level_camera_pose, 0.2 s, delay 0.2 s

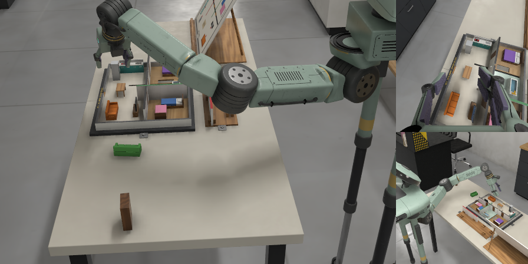R -272 683 1389, -19 82 53, 94 0 34, 68. Camera 838, -2 56 83, 100 3 0
R432671597481582553594500534068

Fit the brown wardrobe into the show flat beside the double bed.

R437671569466582545580499561068
